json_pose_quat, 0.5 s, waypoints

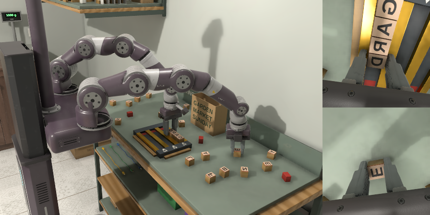R 618 -392 847, 18 6 -98, 70 -71 9, 29. L 451 -116 856, -1 -1 -100, -100 0 1, 37. Base. Camera -264 -1144 1526, 50 77 -40, 84 -53 2
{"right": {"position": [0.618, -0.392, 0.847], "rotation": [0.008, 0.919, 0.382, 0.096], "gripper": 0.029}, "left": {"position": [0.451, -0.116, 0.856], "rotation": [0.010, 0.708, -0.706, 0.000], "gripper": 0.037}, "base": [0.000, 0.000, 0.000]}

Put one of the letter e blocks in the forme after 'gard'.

{"right": {"position": [0.615, -0.392, 0.859], "gripper": 0.000}, "left": {"position": [0.451, -0.117, 0.867], "gripper": 0.036}}
